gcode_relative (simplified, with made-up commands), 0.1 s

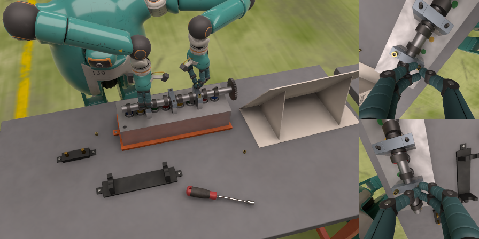R 378 69 176, 1 0 -100, 94 -34 1, 0, tips 0 -5 143, 12 7 146, -12 5 145. L 353 272 173, -2 0 -100, -94 -34 2, 0, tips 0 8 145, 12 -10 147, -12 -3 144. Base. Camera 1097 -94 991, -58 23 -78, 38 92 -1

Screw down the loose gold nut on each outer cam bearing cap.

T1 G91 G1 X-0.6 Y0.8 Z0.1 A0.1 B-0.1 C-12.2 S0.0
T1 M100 (thumb) 0.0 1.4 -1.2
T1 M100 (index) 0.0 -1.2 -0.8
T2 G91 G1 X1.0 Y-0.1 Z0.0 A-0.1 B-0.1 C-12.2 S0.0
